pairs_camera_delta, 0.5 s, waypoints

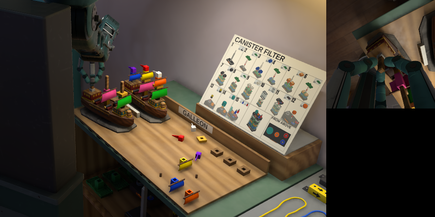R -282 -110 1761, -6 90 44, 95 19 -25, 17, tips 0 -16 152, 14 8 152, -16 9 152. Base. Camera 1705, 6 -88 -48

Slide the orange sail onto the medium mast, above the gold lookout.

position x=+1 y=-15 z=-8 grip=+4 thumb thumb_x=+0 thumb_y=-2 thumb_z=+0 index index_x=+1 index_y=+1 index_z=+0 middle middle_x=-1 middle_y=+1 middle_z=+0 | base forward=+0 left=+0 turn_left=+0.0
